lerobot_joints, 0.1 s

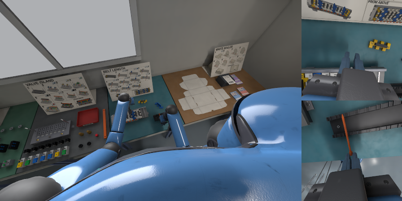R joints 2 -16 119 9 -103 0, 333 -189 55, 0 15 -99, 0 -99 -15, 6. L joints -22 15 87 -4 -81 13, 573 34 81, 35 -8 -93, -15 -99 2, 15. Torso joints 787. Base. Camera 96 -18 848, 51 -14 -85, -27 -96 0
{"right_j1.pos": 1.5, "right_j2.pos": -16.0, "right_j3.pos": 118.6, "right_j4.pos": 8.7, "right_j5.pos": -102.9, "right_j6.pos": 0.2, "right_grip.pos": 7, "left_j1.pos": -21.8, "left_j2.pos": 14.8, "left_j3.pos": 87.1, "left_j4.pos": -3.5, "left_j5.pos": -81.1, "left_j6.pos": 13.2, "left_grip.pos": 16, "t1.pos": 787.1, "forward.pos": 0.0, "left.pos": 0.0, "turn_left.pos": 0.0}

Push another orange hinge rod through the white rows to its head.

{"right_j1.pos": -6.2, "right_j2.pos": -17.6, "right_j3.pos": 118.7, "right_j4.pos": 15.9, "right_j5.pos": -99.1, "right_j6.pos": 9.3, "right_grip.pos": 0, "left_j1.pos": -18.6, "left_j2.pos": 14.3, "left_j3.pos": 85.6, "left_j4.pos": -3.6, "left_j5.pos": -71.4, "left_j6.pos": 7.6, "left_grip.pos": 16, "t1.pos": 787.2, "forward.pos": 0.0, "left.pos": 0.0, "turn_left.pos": 0.0}
